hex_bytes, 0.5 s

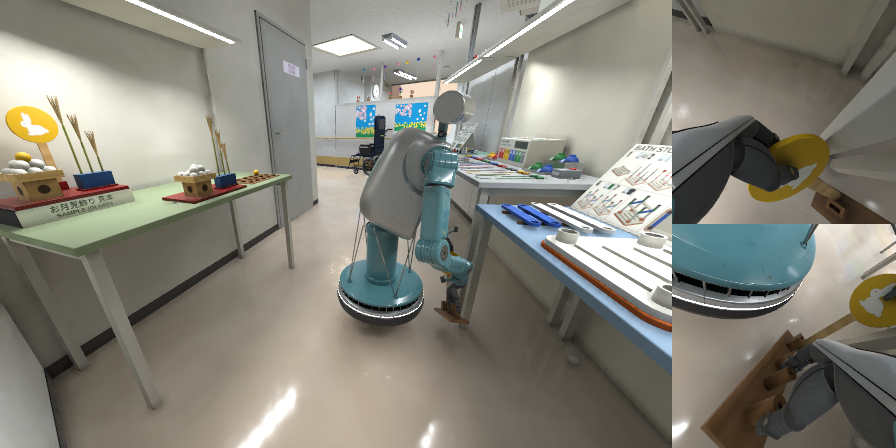R 537 773 906, 6 90 -44, 12 43 90, 78, tips 15 4 125, 21 97 127, 4 96 126. L 631 700 1205, -9 78 -61, -61 -53 -59, 3, tips 16 -38 124, 21 -56 125, 5 -57 124. Base. Camera 1036, -1 37 93, 100 1 0

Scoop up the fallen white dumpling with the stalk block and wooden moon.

80080080080080080057C800800800800800800800800800800800800800800800FFF800800800800800800800800800800800800
